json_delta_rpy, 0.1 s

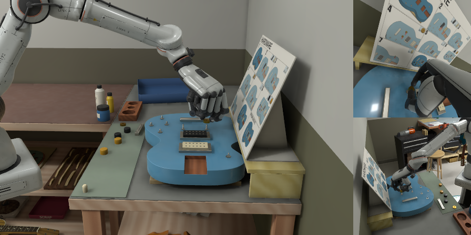R 683 -301 91, 0 0 -100, 40 -92 0, 5, tips 24 47 155, 25 84 158, 9 64 89, -14 61 79, -31 59 72. Base. Camera -5 -1145 512, 52 78 -35, 83 -56 0

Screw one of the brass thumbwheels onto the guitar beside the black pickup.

{"arm": {"position": {"x": -0.1, "y": 0.0, "z": -2.0}, "grip": 0.00}}
